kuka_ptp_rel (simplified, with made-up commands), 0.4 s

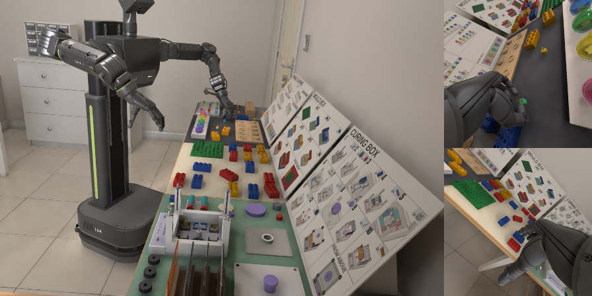R joints -35 108 24 79 131 -51 -43, 519 -484 167, 0 0 -100, 87 49 0, 81, tips 13 -10 103, 18 89 104, 3 90 105, -11 90 102, -24 88 86. L joints 92 69 -118 121 47 -39 49, 469 236 12, 0 0 -100, -92 40 0, 12, tips 14 -22 91, 14 -57 91, 6 -36 62, -8 -34 55, -18 -33 50. Torso joints 636. Base. Camera 1171 -1316 515, -39 85 -36, 90 44 8

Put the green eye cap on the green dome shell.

L: PTP_REL {A1 -1.49, A2 -0.47, A3 0.20, A4 -0.74, A5 -1.57, A6 0.68, A7 0.95}
L: GRIP(12.4)
